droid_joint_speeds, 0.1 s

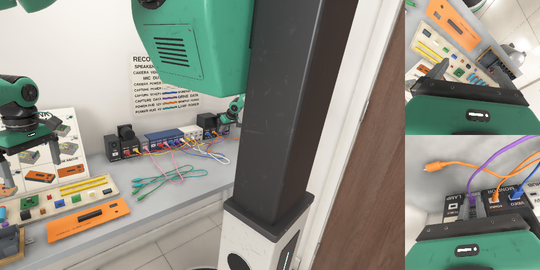R joints 18 63 -57 71 56 -22 27, 519 -610 51, 48 -7 -87, 15 99 0, 15. L joints 19 68 -52 125 54 -78 76, 366 342 212, 0 0 -100, -41 91 0, 110. Torso joints 840. Base. Camera -291 397 548, 64 -66 -39, -70 -71 5

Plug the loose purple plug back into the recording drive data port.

[-0.11, 0.05, 0.07, 0.12, -0.16, 0.00, 0.17, 1.00, -0.01, 0.01, 0.00, 0.01, 0.00, 0.01, 0.00, 0.00, 0.000, 0.000, 0.000, 0.00]
